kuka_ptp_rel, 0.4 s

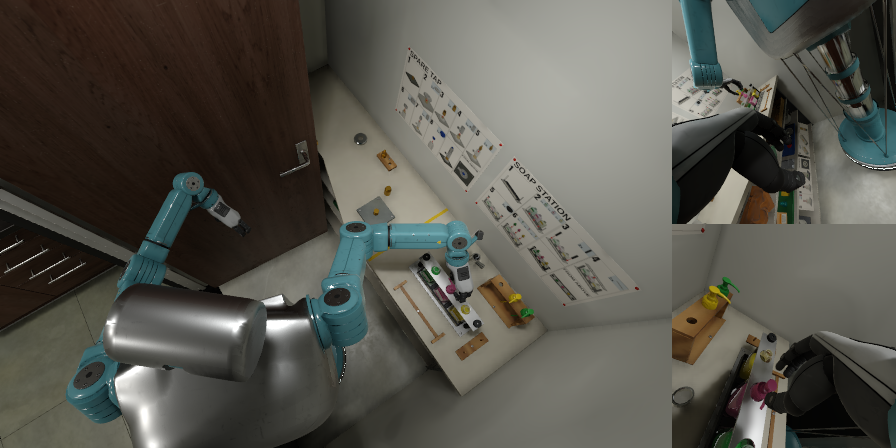R joints 47 14 99 93 -85 -84 74, 50 -624 1035, -3 0 -100, -100 4 3, 35, tips 15 22 124, 24 72 125, 6 72 125. L joints 57 1 -51 52 79 -98 -95, 432 4 1070, -3 -2 -100, 71 71 -3, 45, tips 16 -17 125, 24 -76 126, 6 -77 126. Torso joints 523. Base. Camera -44 -221 2169, 34 -8 -94, -28 -96 -2

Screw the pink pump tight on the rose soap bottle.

R: PTP_REL {A1 -9.81, A2 -12.52, A3 -0.03, A4 19.96, A5 32.90, A6 13.38, A7 -49.16}
R: GRIP(35.6)
L: GRIP(44.3)
